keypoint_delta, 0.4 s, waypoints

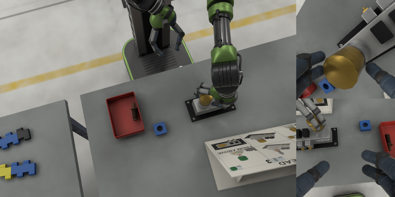R 23 784 468, 16 79 -60, -97 0 -25, 46, tips 0 -32 145, 12 31 147, -12 31 146. L 169 910 320, -32 93 20, 78 38 -50, 58, tips 0 38 145, 12 -37 147, -12 -37 147. Base. Camera 1044, -6 94 34, 100 6 0

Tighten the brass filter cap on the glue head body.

R500500499495500501504500502t500500500i500500500m500500500 L505500538495498485485502371t500500500i500500500m500500500 B500500500
